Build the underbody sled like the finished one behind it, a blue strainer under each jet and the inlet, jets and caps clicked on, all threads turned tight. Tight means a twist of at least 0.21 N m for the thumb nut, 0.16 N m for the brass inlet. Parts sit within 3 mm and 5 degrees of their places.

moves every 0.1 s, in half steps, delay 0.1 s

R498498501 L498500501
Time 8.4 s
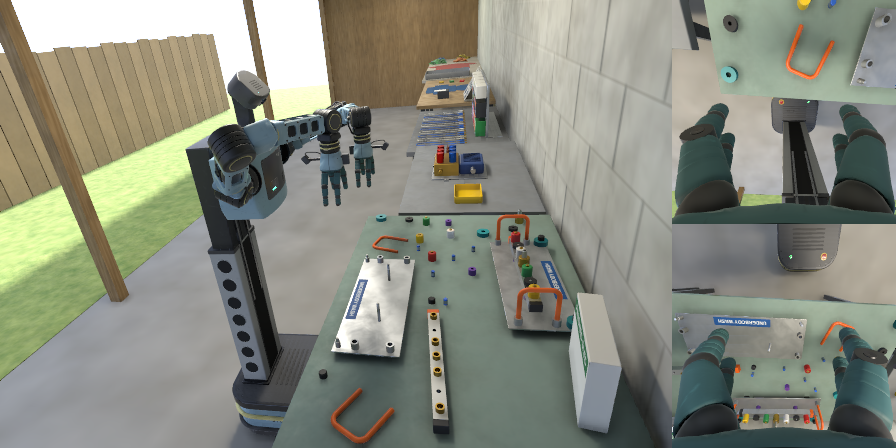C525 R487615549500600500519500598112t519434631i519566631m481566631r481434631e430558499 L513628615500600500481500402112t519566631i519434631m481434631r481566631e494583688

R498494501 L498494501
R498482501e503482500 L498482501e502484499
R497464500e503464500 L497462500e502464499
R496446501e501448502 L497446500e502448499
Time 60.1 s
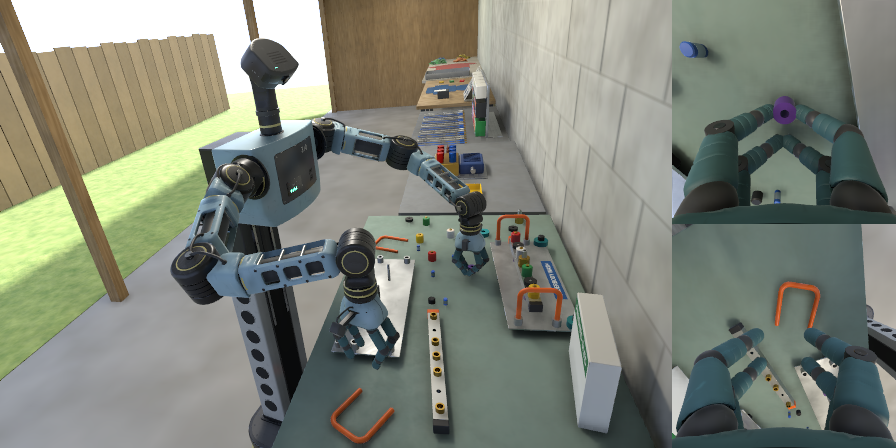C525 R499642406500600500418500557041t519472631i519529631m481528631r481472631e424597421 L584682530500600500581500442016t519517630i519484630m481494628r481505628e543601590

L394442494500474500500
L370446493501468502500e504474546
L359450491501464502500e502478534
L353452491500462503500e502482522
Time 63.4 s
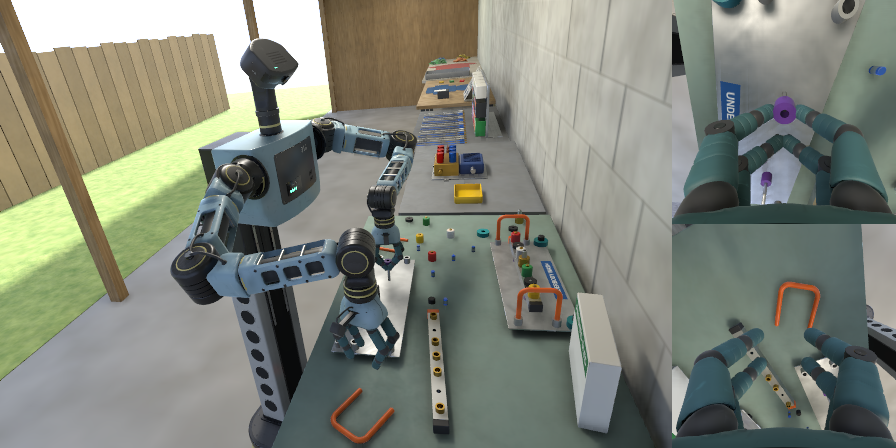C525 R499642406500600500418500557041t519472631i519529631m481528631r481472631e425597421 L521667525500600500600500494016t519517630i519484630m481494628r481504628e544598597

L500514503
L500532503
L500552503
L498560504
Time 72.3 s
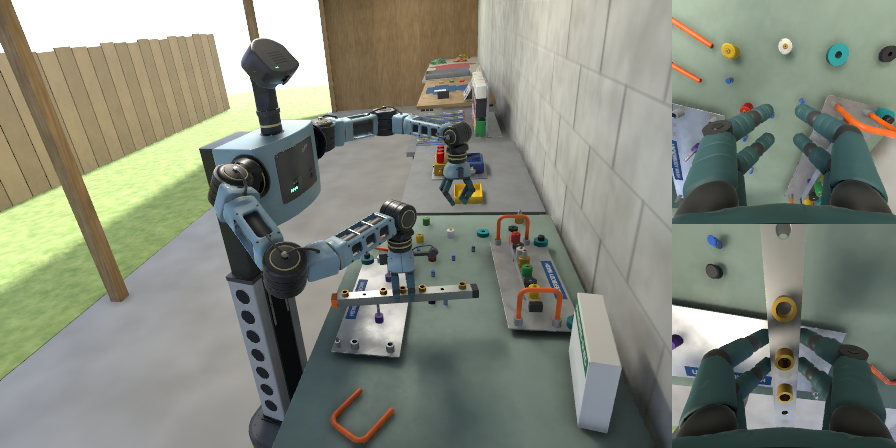C525 R525660477500600499501499400023t519481630i519520630m481520630r481481630e461609435 L586643576500600500600500502021t519519631i519481631m481481631r481519631e534583633

R466488585501384502500
R465488583501384502500
R465490583501386502500e531500526
R467496576502396499500
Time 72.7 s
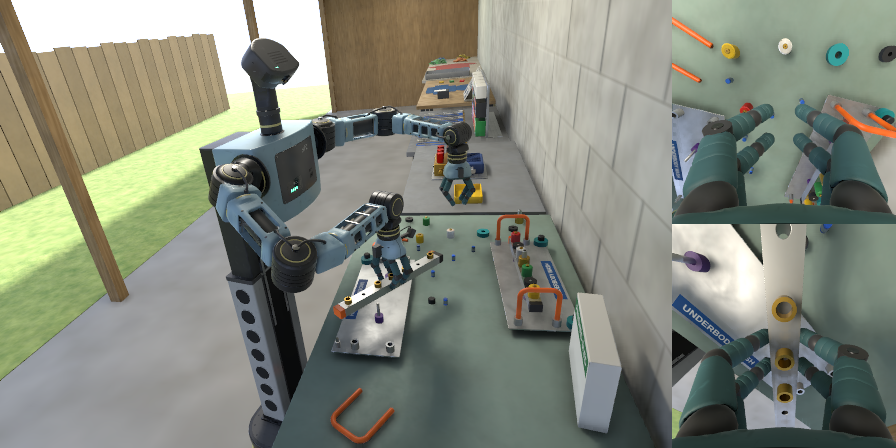C525 R519659492500600499566500425023t519481630i519520630m481520630r481481630e466608438 L586643576500600500600500502021t519519631i519481631m481481631r481519631e534583633

R472502567502410499500
R481512544502440499500
R489518522501468502500
R495518504
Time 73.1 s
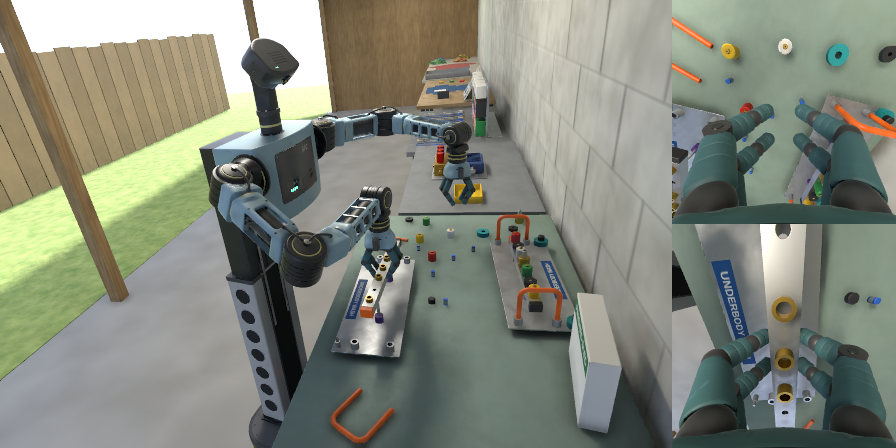C525 R515659504501600500596499471023t519481630i519520630m481520630r481481630e470608442 L586643576500600500600500502021t519519631i519481631m481481631r481519631e534583633

R496514498
R497506500
R497502500
hold
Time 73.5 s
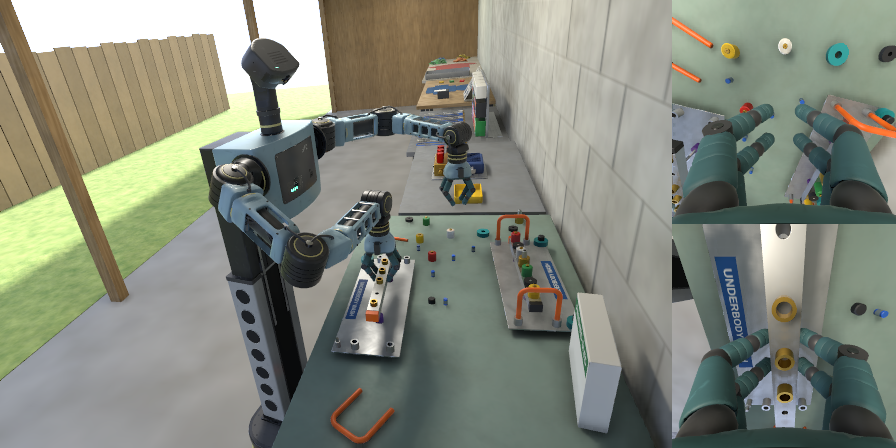C525 R515663505500600500597500475023t519481630i519520630m481520630r481481630e470609443 L586643576500600500600500502021t519519631i519481631m481481631r481519631e534583633

hold
hold
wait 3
R496500501499500498500
R496506501
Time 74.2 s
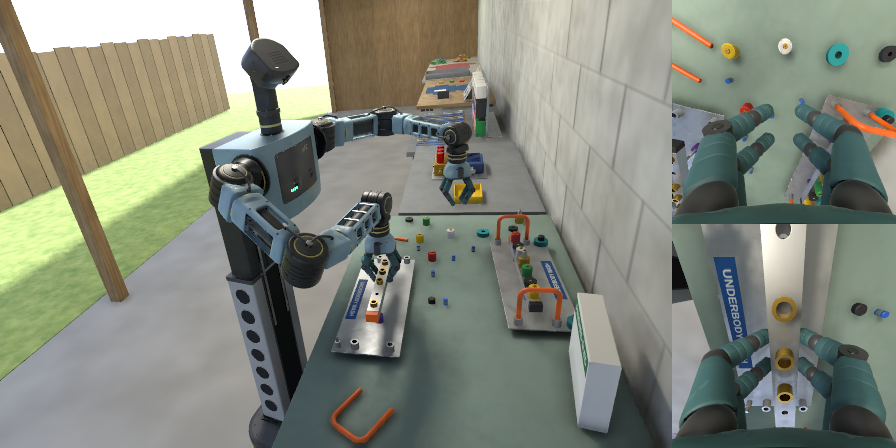C525 R515663505500600500597500475023t519481630i519520630m481520630r481481630e470609443 L586643576500600500600500502021t519519631i519481631m481481631r481519631e534583633

R496510501499500498500
R496512498t500525488m500460474
R496510498
R497510500
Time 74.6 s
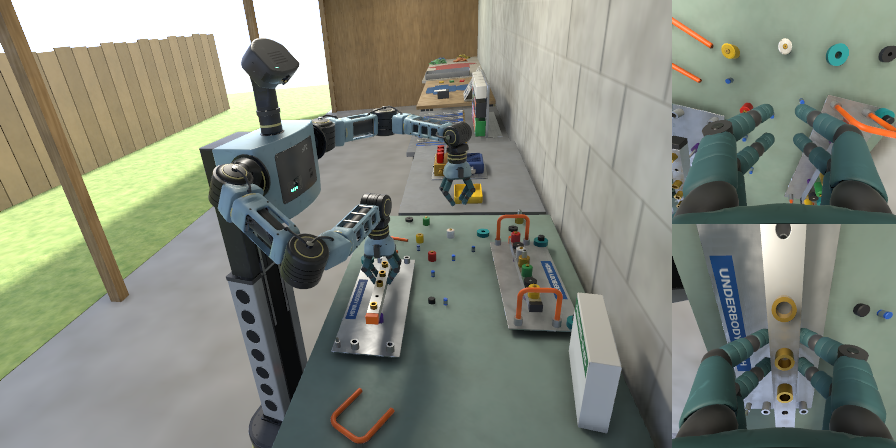C525 R515665505500600499597500475023t519481630i519520630m481520630r481481630e470610443 L586643576500600500600500502021t519519631i519481631m481481631r481519631e534583633

hold
R497500500
hold
hold
R497504500
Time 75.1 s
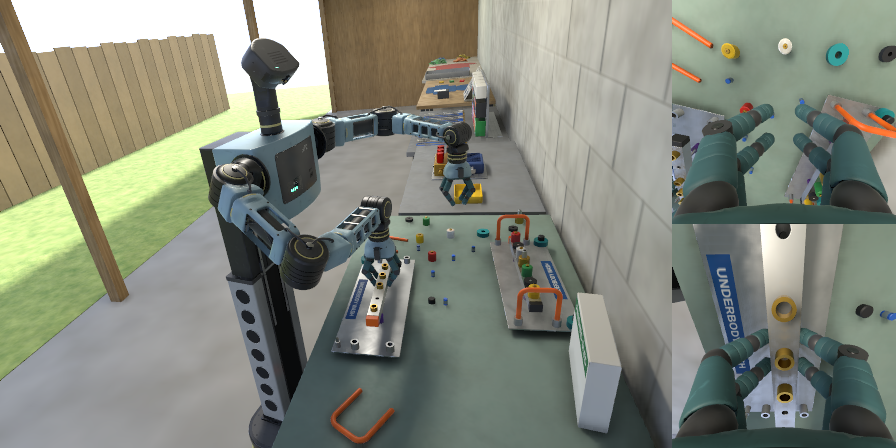C525 R515667505500600499597500475023t519481630i519520630m481520630r481481630e470610443 L586643576500600500600500502021t519519631i519481631m481481631r481519631e534583633

R497516500
R497528500
R496536498
R496532498
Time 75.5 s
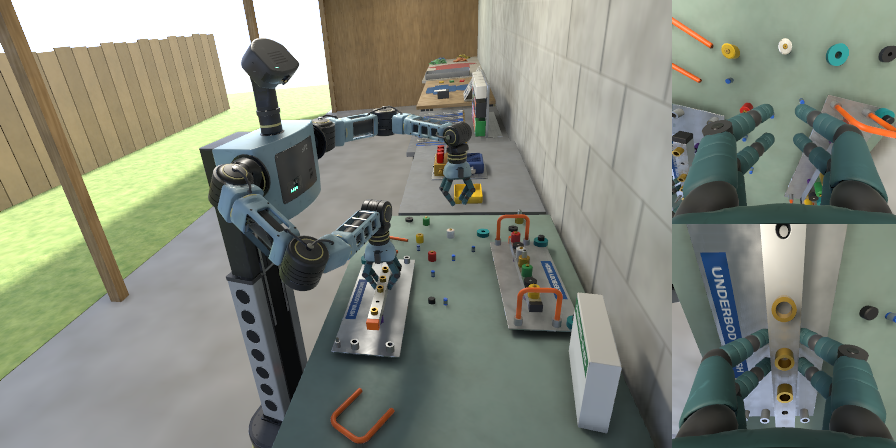C525 R515670505500600499597500475023t519481630i519520630m481520630r481481630e469611444 L586643576500600500600500502021t519519631i519481631m481481631r481519631e534583633

R496522498
R497510500
hold
hold
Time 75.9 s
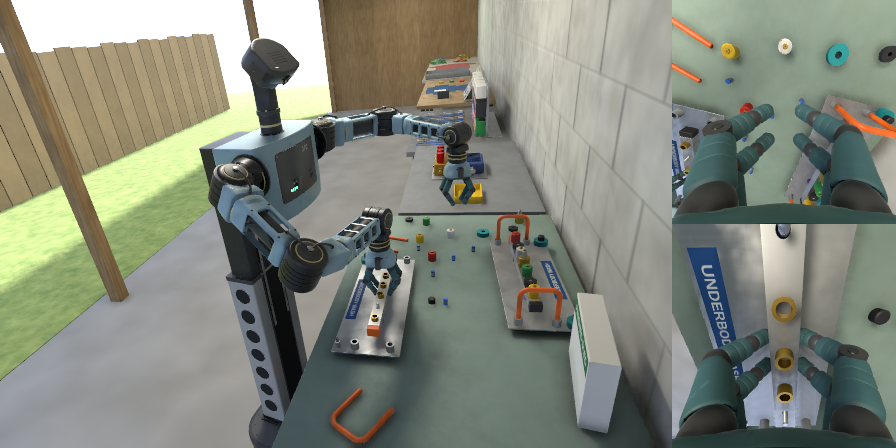C525 R515675505500600499597500475023t519481630i519520630m481520630r481481630e469613444 L586643576500600500600500502021t519519631i519481631m481481631r481519631e534583633

hold
R497498500t500519492i500467482m500468483r500532483 L501510494500502500500
Rt500507498i500488496m500488496r500512496 L507524486
Rt500499500i500501500m500501500r500499500 L518552475500506500500
Rt500497500i500503500m500503500r500497500 L529576463502508499500
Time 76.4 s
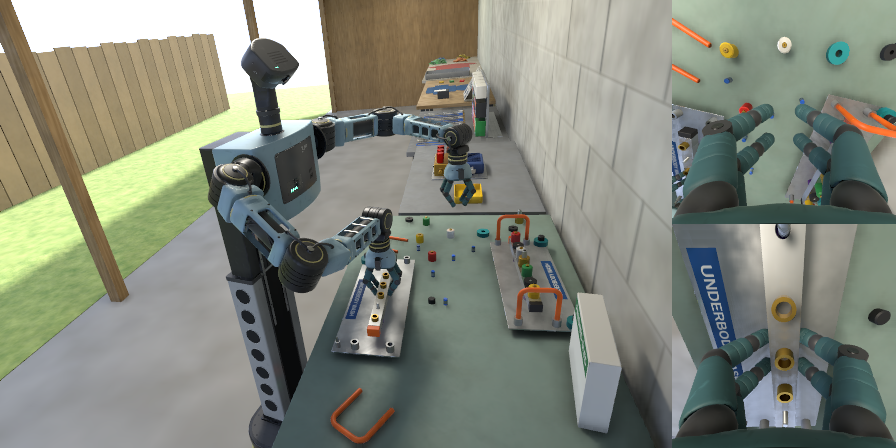C525 R515675505500600499597499475024t518480630i519520630m481521630r481480630e469613444 L587644575499600500600501501021t519519631i519481631m481481631r481519631e535584632

Rt500497500i500503500m500503500r500497500 L536594455500510497500e534532434
R497498497 L538600451500510497500e531532428
R496484498m500500499 L533592455499508498500
R496464495500504500500t500494500i500506500m500505500r500493500 L526576463499508498500
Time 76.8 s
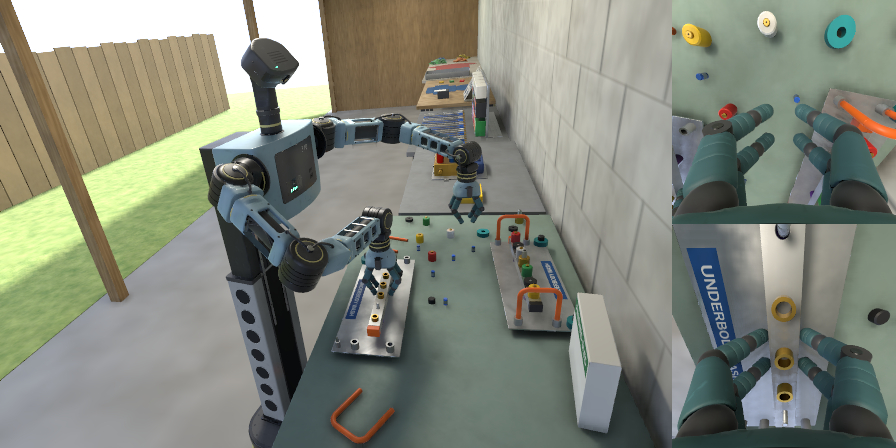C525 R515675505500600499597499475031t519477630i519524631m481524630r481477631e469613444 L593659568499600500600501496021t519519631i519481631m481481631r481519631e540588622

R494432479500522500500t500482501i500518500m500518501r500481500 L518552475
R489414458500546500500t500471501i500529500m500529501r500470500 L512534483500504497500
R483424429500576500500t500467500i500534500m500535500r500465500 L505520491
R478446407502600499500t500476500 L501512494
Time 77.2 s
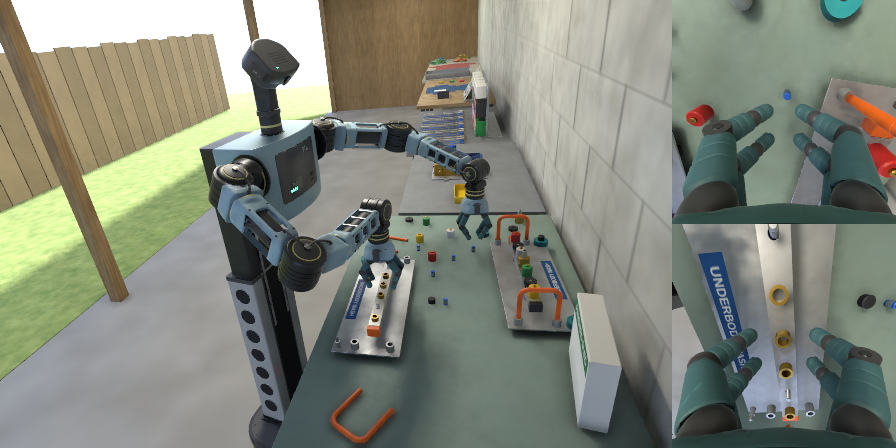C525 R514665502501600499594499465064t518459631i519539631m481539632r481461631e468610441 L597670563499600500600501492021t519519631i519481631m481481631r481519631e543593613

R475468391500614500500 L497506497
R475476387500620500500
R477478387500620500500m500502500 L497500500
R477478390500620500500
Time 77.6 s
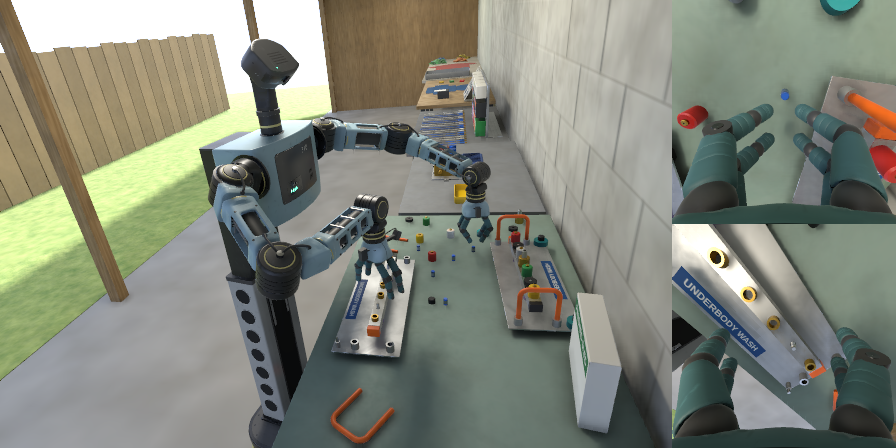C525 R511658485501600500555499416112t518435631i519563631m481564631r481436631e456607431 L597672562500600500600500492021t519519631i519481631m481481631r481519631e543594611

R477478390500620500500i500501500
R476480388500618500500
R476480388500618500500
R476478388500618500500
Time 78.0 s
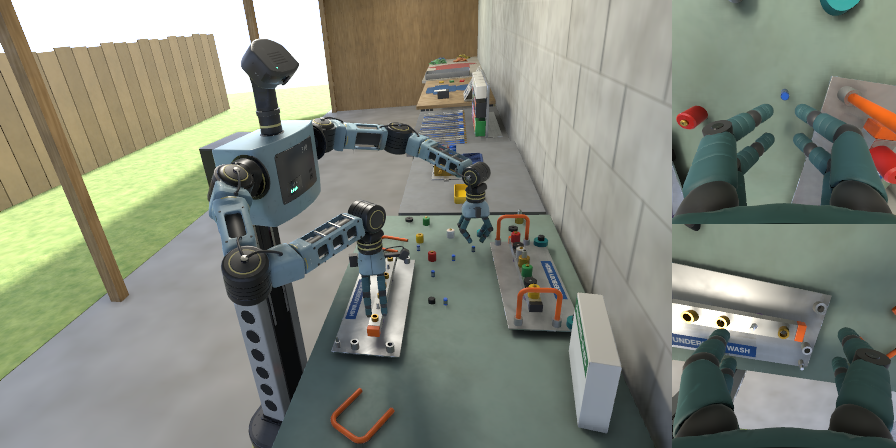C525 R507654466501600500486500401112t518435631i519565631m481565631r481435631e442604424 L597673563500600500600500492021t519519631i519481631m481481631r481519631e543594611

R475478391501620502500
R477478390500620500500
R477478390500620500500
R477478390498618501500
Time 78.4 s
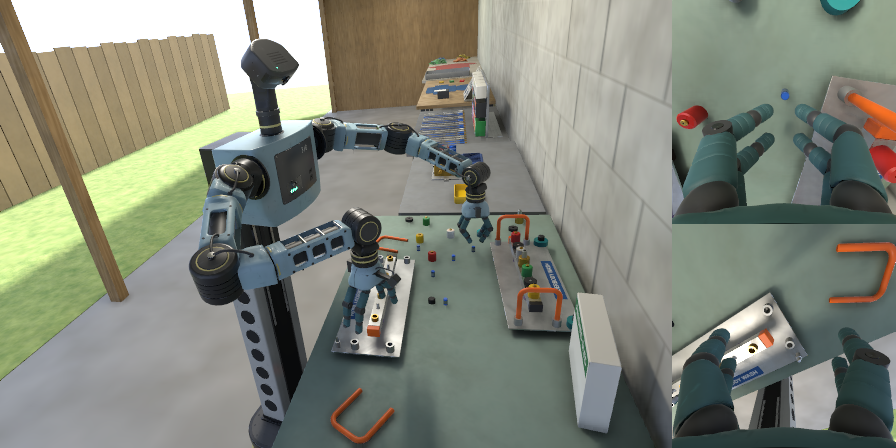C525 R503651447501600501424501435112t518435631i519565631m481565631r481435631e430599421 L597672562500600500600500492021t519519631i519481631m481481631r481519631e543594611

R477478390500618500500
R477478390500618500500
R477478392500618500500
R478478394500618500500
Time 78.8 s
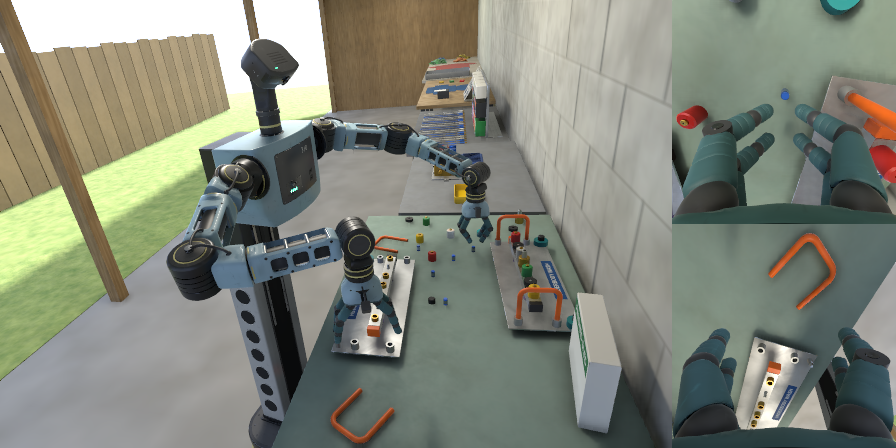C525 R499647427501600500400501501112t518435631i519565631m481565631r481435631e422594420 L597672562500600500600500492021t519519631i519481631m481481631r481519631e543594611

R479480401500608500500
R482482414498594501500
R485486437498570501500
R490490459498546501500
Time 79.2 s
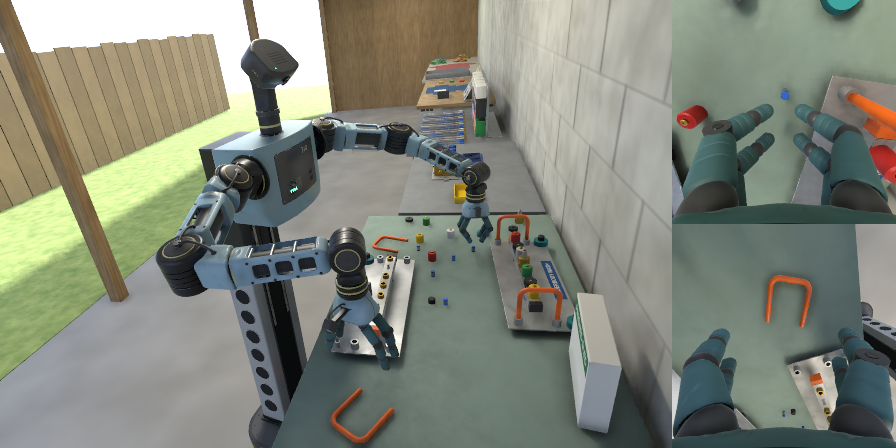C525 R495644409501600501422500562112t518435631i519565631m481565631r481435631e419591420 L597672562500600500600500492021t519519631i519481631m481481631r481519631e543594611

R494494479500524500500
hold
hold
hold
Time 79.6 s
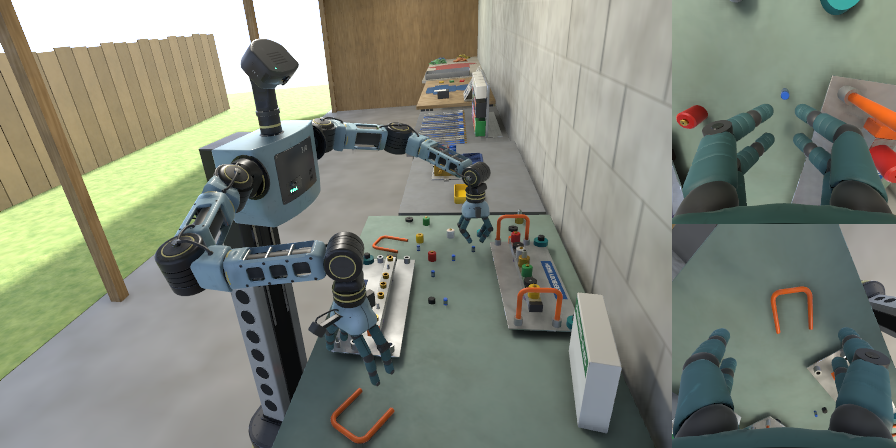C525 R494642404500600501437500577112t518435631i519565631m481565631r481435631e419591420 L597672562500600500600500492021t519519631i519481631m481481631r481519631e543594611

hold
hold
L498500504
R498500504
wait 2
R500498503
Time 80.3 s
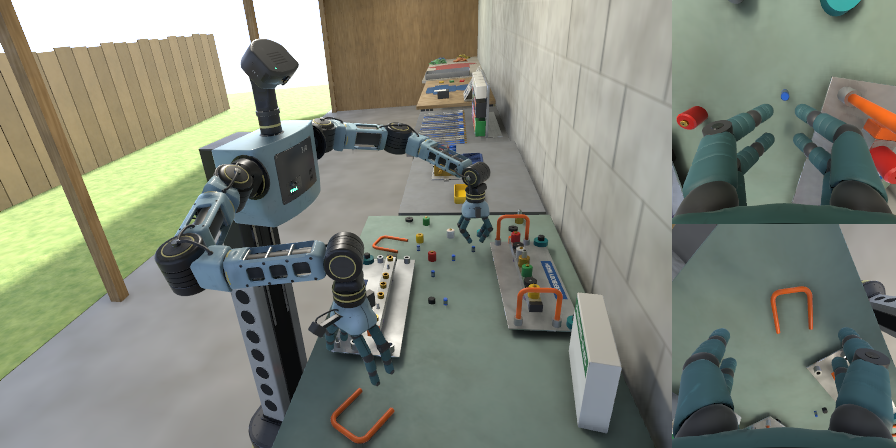C525 R494643404500600500437500577112t518435631i519565631m481565631r481435631e419591420 L597673563500600500600500492021t519519631i519481631m481481631r481519631e543594612

hold
hold
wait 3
L498512501
L500528503
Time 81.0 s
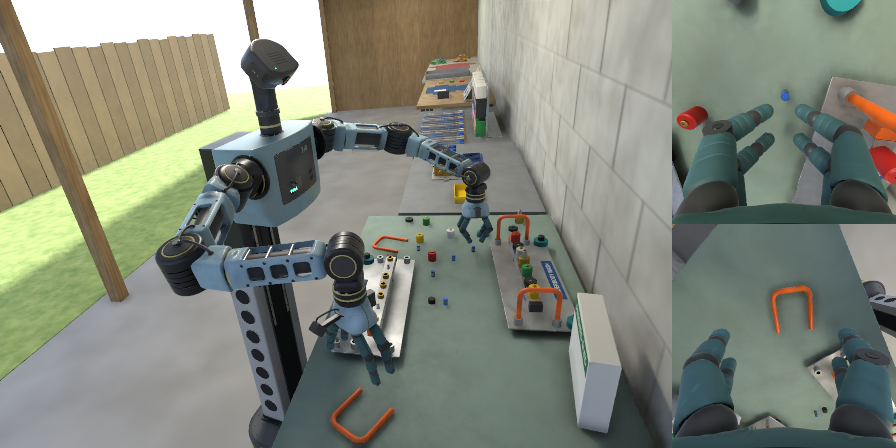C525 R495643404500600500437500577112t518435631i519565631m481565631r481435631e419591420 L597673563500600500600500492021t519519631i519481631m481481631r481519631e543594612

L500544503
L500552503
L498546501
L497536503t500495500i500505500m500504500r500496500
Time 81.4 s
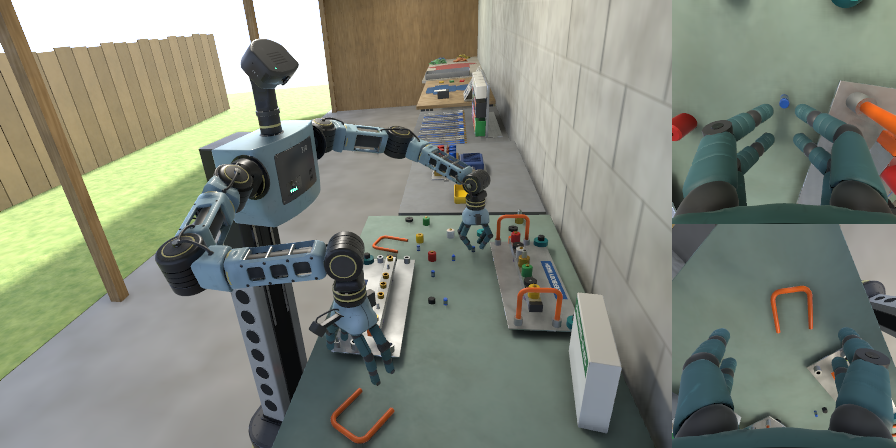C525 R495643404500600500437500577112t518435631i519565631m481565631r481435631e419591420 L598680563499600500600501492021t519519631i519481631m481481631r481519631e543597609

L497520503499500498500
Lt500494500i500505500m500504500r500496500
L498500501t500494500i500505500m500504500r500496500
Lt500494500i500505500m500504500r500496500
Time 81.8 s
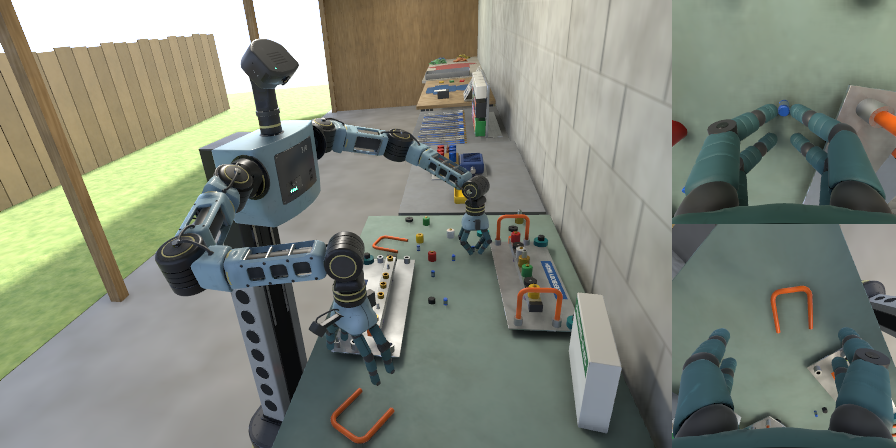C525 R495643404500600500437500577112t518435631i519565631m481565631r481435631e419591420 L597684563500600500600500492011t519513631i519486631m481485631r481515631e542599608

Lt500499500i500500499m500504500r500496500
Li500500499m500504500r500496500
Lm500504500r500496500
Lt500500499m500504500r500496500
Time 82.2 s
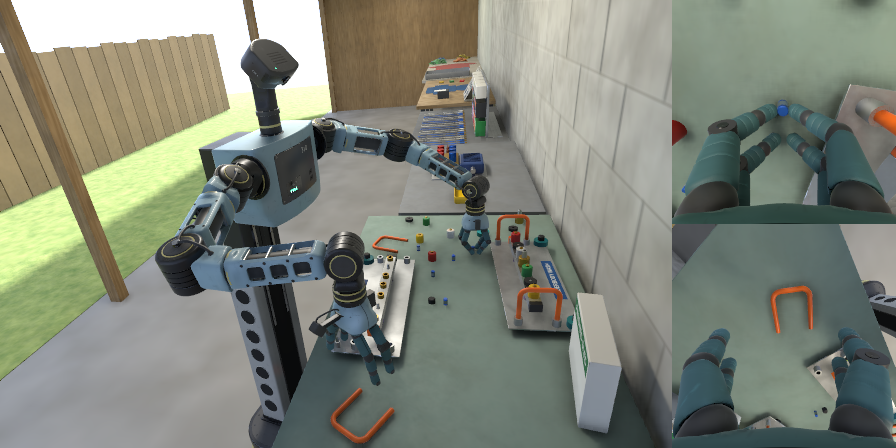C525 R495643404500600500437500577112t518435631i519565631m481565631r481435631e419591420 L598684563500600500600500492010t519512632i519485631m481490631r481510631e542599608

Lm500504500r500496500
L498496501m500504500r500496500
L496482501t500494498i500508497m500506497r500494497
L488466494500504500500t500488495i500516493m500514492r500486492
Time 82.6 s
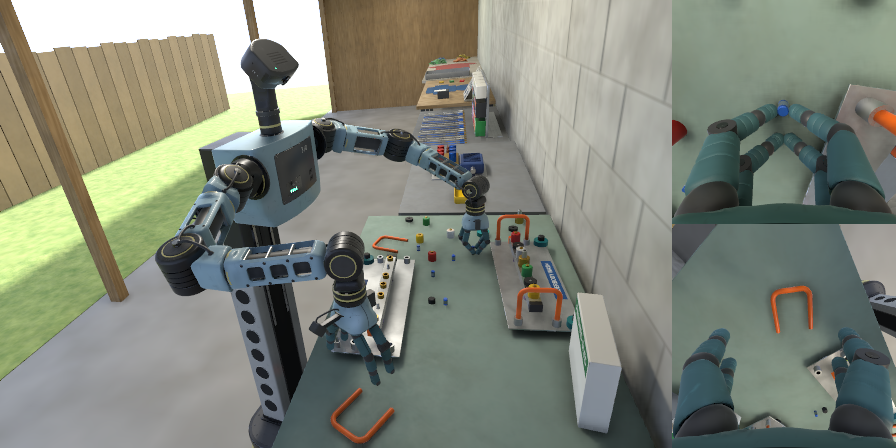C525 R495643404500600500437500577112t518435631i519565631m481565631r481435631e419591420 L598684563500600500600500492010t519512631i519486631m481493631r481507631e542599608

L459454474500516500500t500485493i500522490m500520488r500480488
L421452451500530500500i500521490
L389456428500544500500i500521490
L369462416500552500500
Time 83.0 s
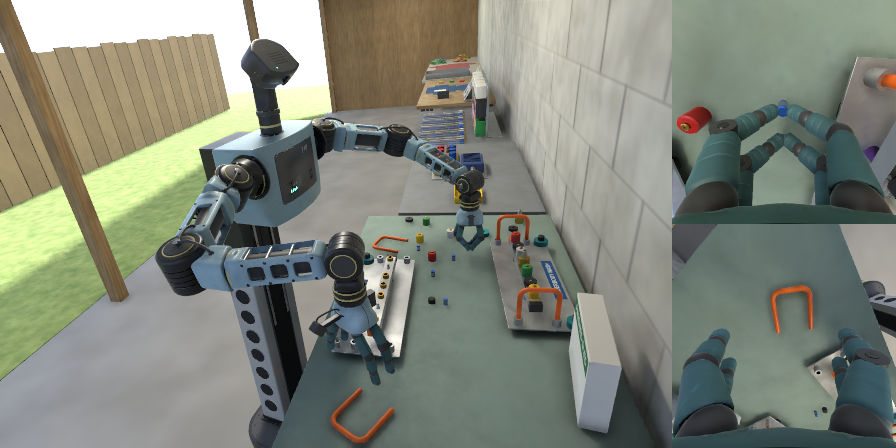C525 R495643404500600500437500577112t518435631i519565631m481565631r481435631e419591420 L590676557501600500598499481006t519510630i519487630m481495630r481505630e542596612

L363466408501554502500
L360468408500556503500
L360468408500556503500
L361468409500556503500e514494450
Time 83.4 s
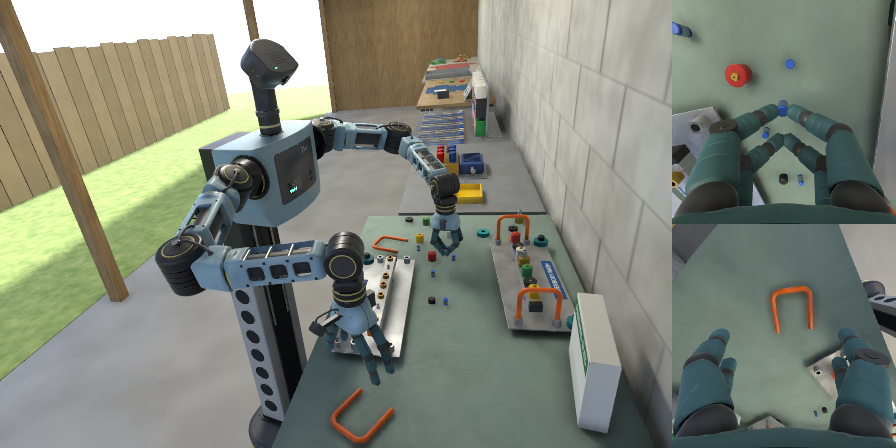C525 R494643404500600501437500577112t518435631i519565631m481565631r481435631e419591420 L567670542501600500587499451006t519510630i519487630m481495630r481505630e542594613

L361468409500556503500e515494433
L360468408500556503500
L360468408500556503500
L360468408498556501500
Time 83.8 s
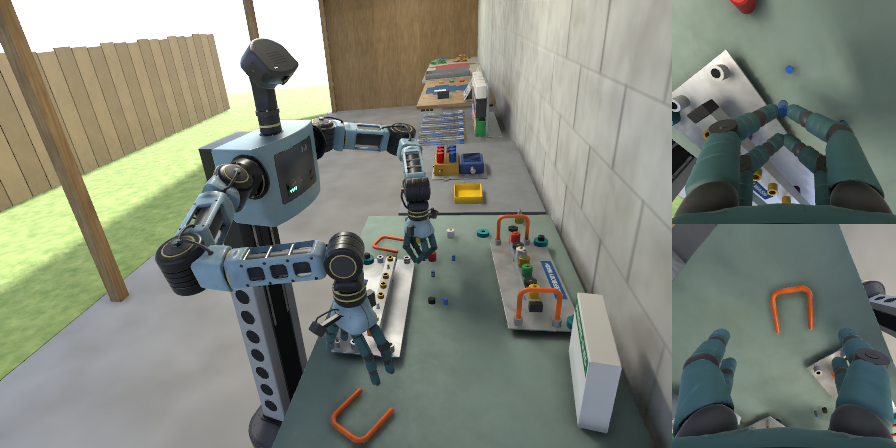C525 R494643404500600500437500577112t518435631i519565631m481565631r481435631e419591420 L543665526500600500566500425006t519510630i519487630m481495630r481505630e545593603

L363468411500554500500
L369470416500552500500
L387478427498544501500
L408490441498536501500
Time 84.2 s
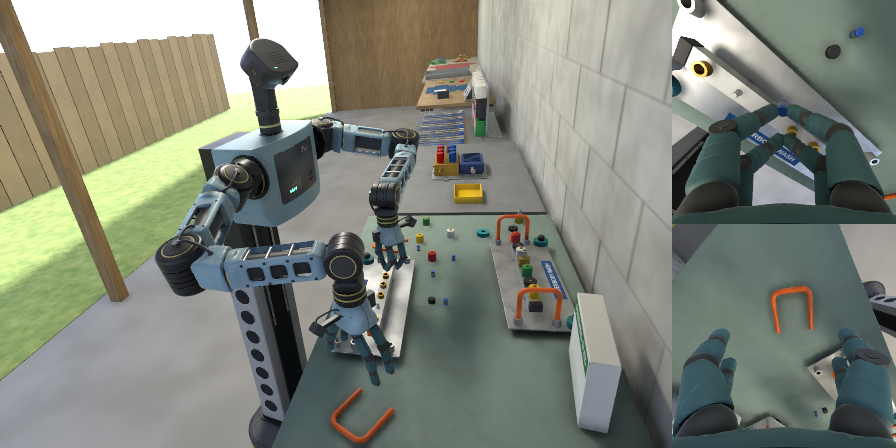C525 R494643404500600500437500577112t518435631i519565631m481565631r481435631e419591420 L520660510501600501539500408006t519510630i519487630m481495630r481505630e545594584

L440506464498524501500
L469518484
L490522498
L500518503
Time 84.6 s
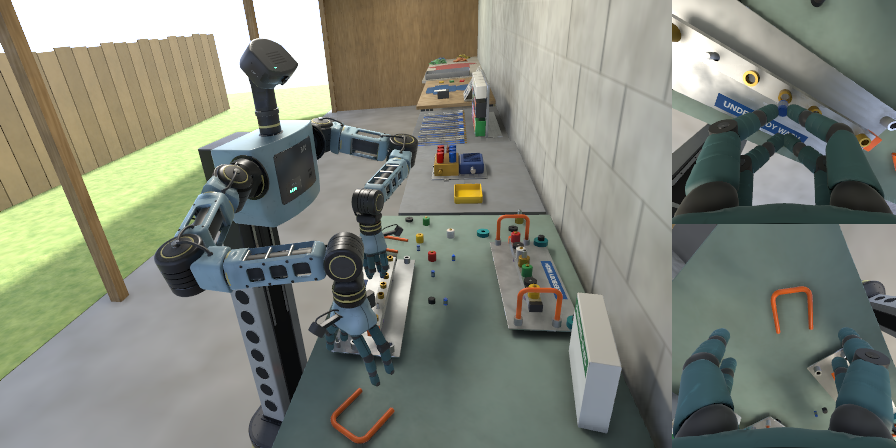C525 R494643404500600501437500577112t518435631i519565631m481565631r481435631e419591420 L510661504501600501526500404006t519510630i519487630m481495630r481505630e542595573

L500510503
L500504503
hold
hold
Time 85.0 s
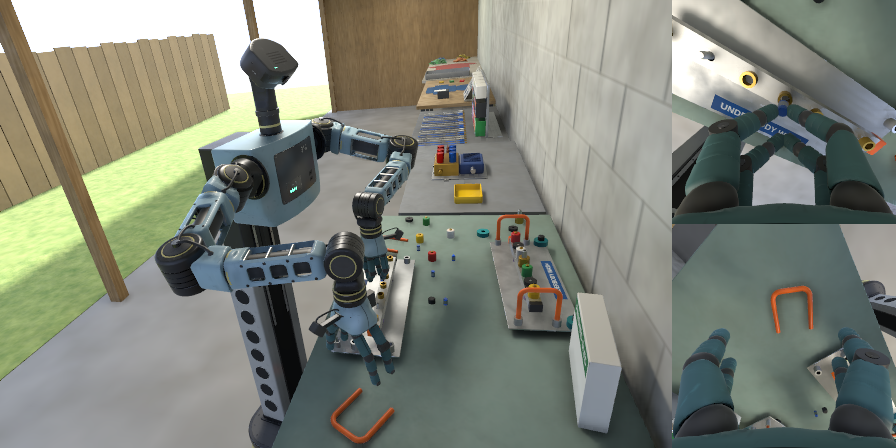C525 R494643404500600501437500577112t518435631i519565631m481565631r481435631e419591420 L510663504500600500526500404006t519510630i519487630m481495630r481505630e541596573

L500500503
hold
Lt500487494i500522489
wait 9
L501504502
L503508500
L503512500
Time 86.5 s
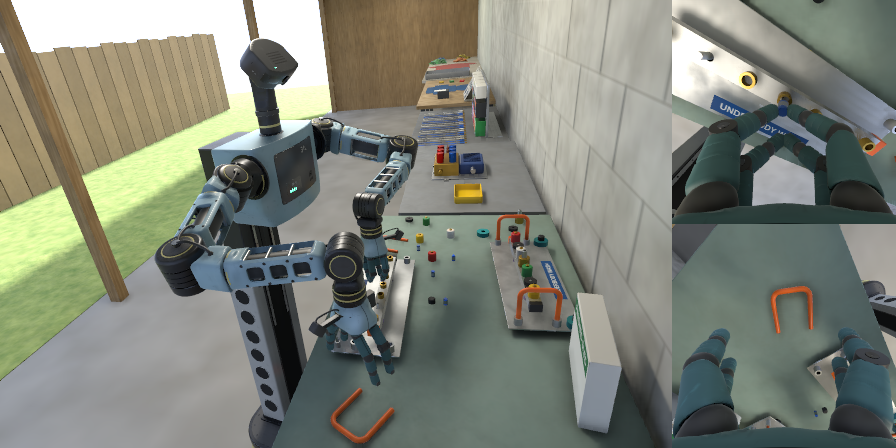C525 R494643404500600501437500577112t518435631i519565631m481565631r481435631e419591420 L510663504500600500526500404006t519510630i519487630m481495630r481505630e541596573

L501514502
L500512503
L497510503
L497506503
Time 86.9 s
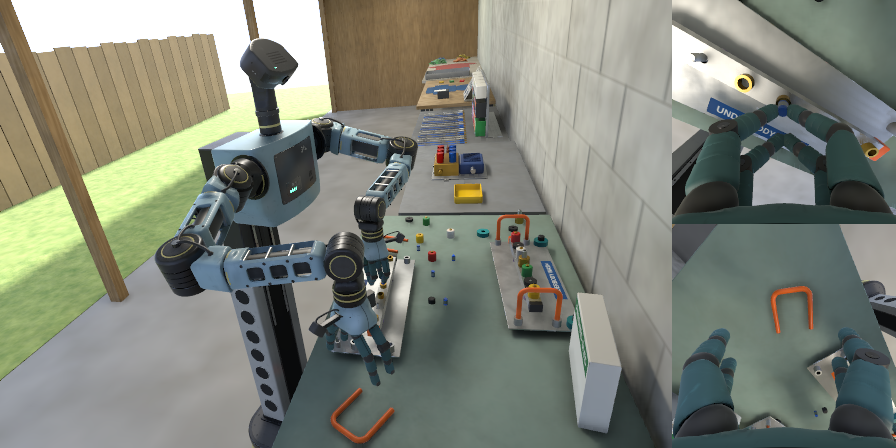C525 R494643404500600501437500577112t518435631i519565631m481565631r481435631e419591420 L510666503500600500526500404006t519510630i519487630m481495630r481505630e541597573

hold
L500500503
hold
hold
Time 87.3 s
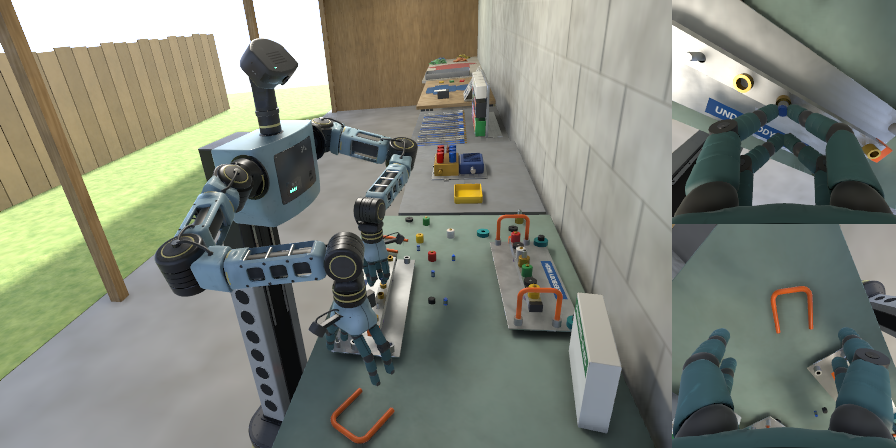C525 R494643404500600501437500577112t518435631i519565631m481565631r481435631e419591420 L510666503500600500526500404006t519510630i519487630m481495630r481505630e541598572

L500504503
L500508503t500491496i500517492m500514492r500486492
Lt500497499i500506498m500505498r500495498
Lt500501500i500499500m500499500r500501500
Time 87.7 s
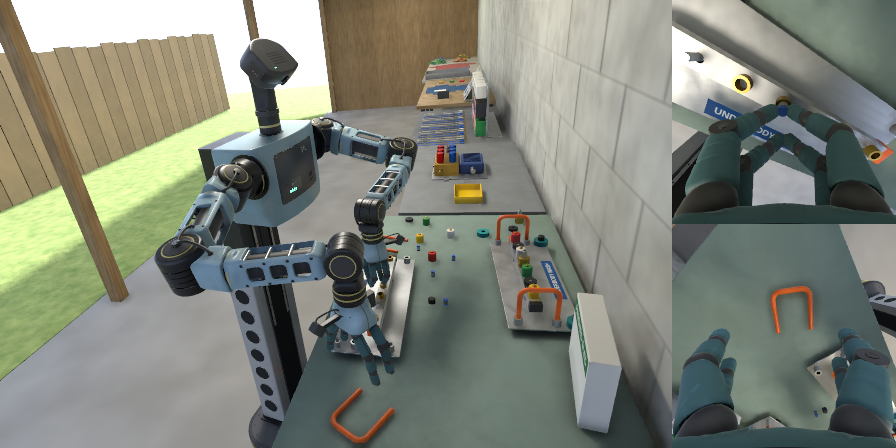C525 R494643404500600501437500577112t518435631i519565631m481565631r481435631e419591420 L510667503500600500526500404006t519510630i519487630m481495630r481506630e541598573

Lt500503500i500497500m500497500r500503500
Lt500504500i500495500m500495500r500505500
Lt500506500i500494500m500491500r500509500
Lt500504500i500496500
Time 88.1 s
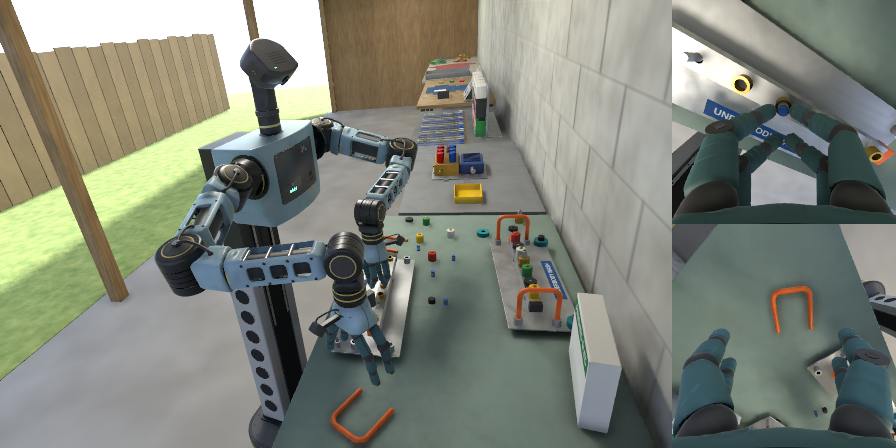C525 R494643404500600501437500577112t518435631i519565631m481565631r481435631e419591420 L510667504500600500526500404014t519514630i519483631m481490630r481510630e541598572

L500484503i500500501m500494501r500506501
L504470512498498501500t500506501i500496501m500491501r500509501
L526466541496488501500t500511500i500491500m500487500r500513500
L550474578494478502500t500510500m500489500r500511500
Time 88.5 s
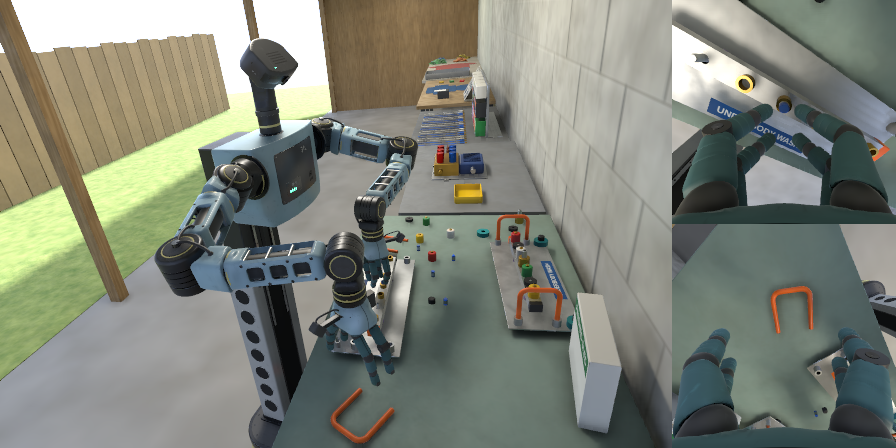C525 R494643404500600501437500577112t518435631i519565631m481565631r481435631e419591420 L511664504500600500527500404025t519520631i519479631m481481631r481519631e541597573

L571488610493470501500t500506500
L584498628491466502500
L587504635491464502500e493482666
L589506637493462504500e476478667
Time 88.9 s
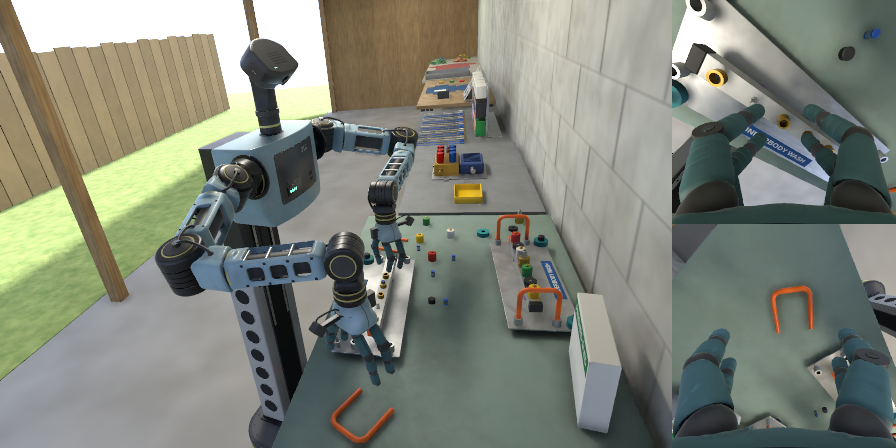C525 R495643404500600501437500577112t518435631i519565631m481565631r481435631e419591420 L523662522500600494543495410040t519528631i519472631m481472631r481528631e545595594

L589508637493462504500e460472659
L587508638491462505500
L581508640491460505500
L572508645492460506500
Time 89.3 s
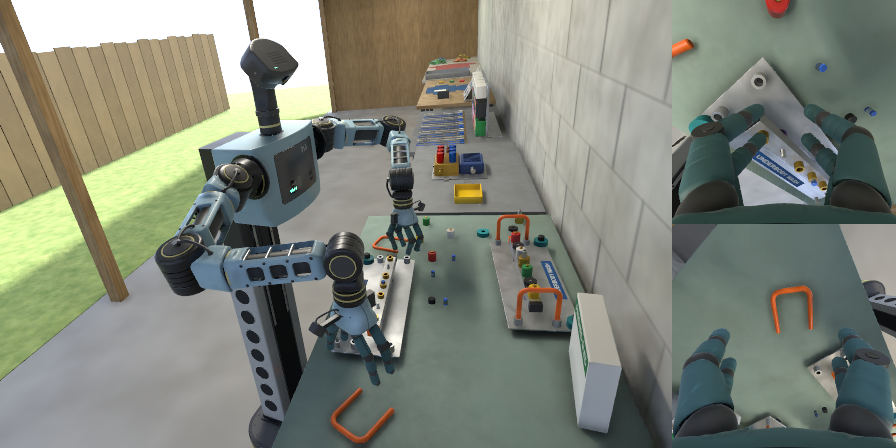C525 R494643404500600501437500577112t518435631i519565631m481565631r481435631e419591420 L539664545499599488563492423040t519528631i519472631m481472631r481528631e539590623

L563508650492460506500
L554508655492462506500
L545508657492462506500
L534508658492462506500
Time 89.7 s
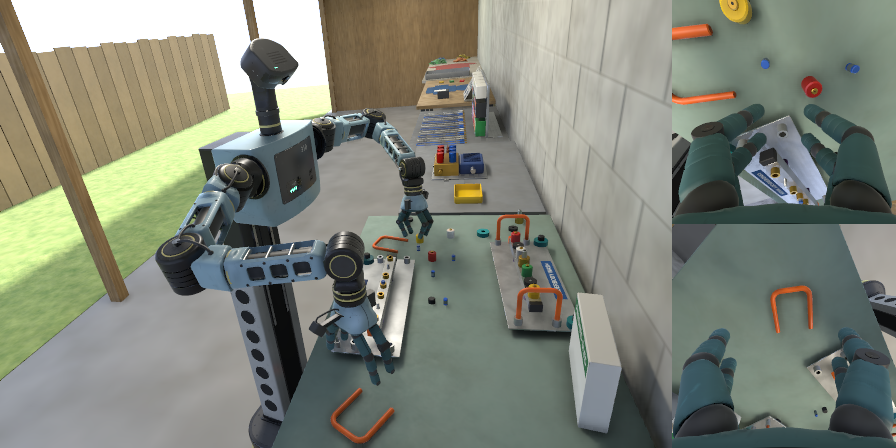C525 R495643404500600501437500577112t518435631i519565631m481565631r481435631e419591420 L550665571498598482579491440040t519528631i519472631m481472631r481528631e524586644

L522508660492462509500
L512508660492462509500
L503508662492462509500e409474541
L498508662492462509500
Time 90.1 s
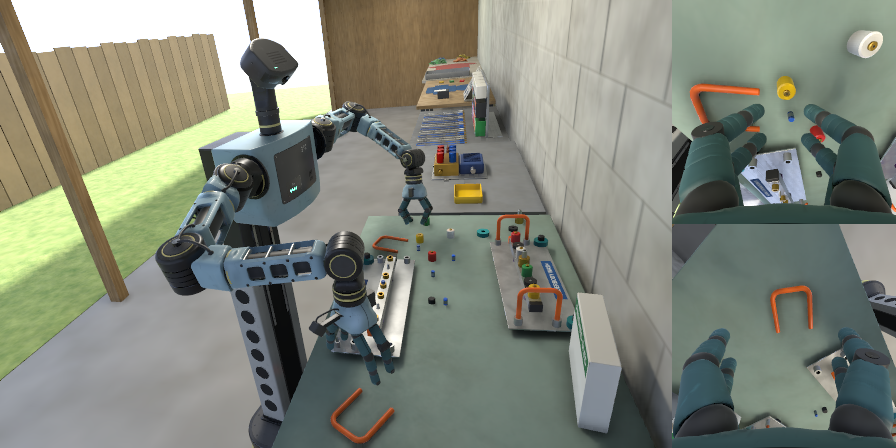C525 R495643404500600501437500577112t518435631i519565631m481565631r481435631e419591420 L554667598497597476591493460040t519528631i519472631m481472631r481528631e506580656

L495506659493464511500
L493506650493466511500
L495508630495472509500
L496510606496476508500
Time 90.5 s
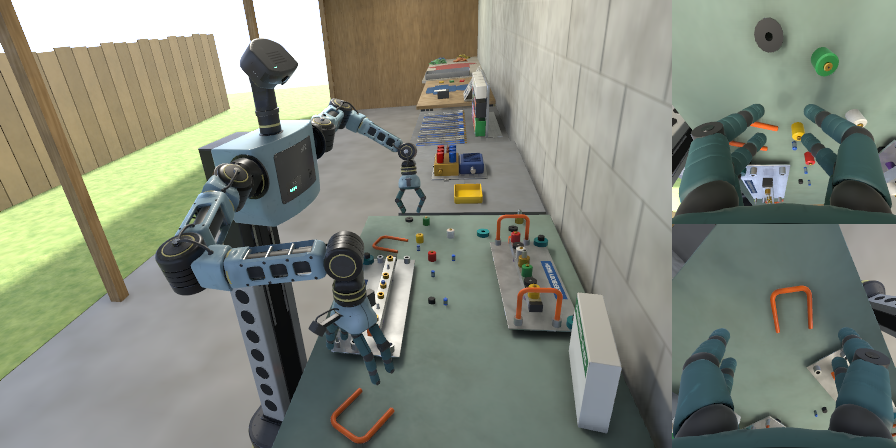C525 R494642404500600500437500577112t518435631i519565631m481565631r481435631e419591420 L554668625497596471598497481040t519528631i519472631m481472631r481528631e493576660

L497516569e494508502
L496522537500492503500
R497500500 L497520513
L497516503
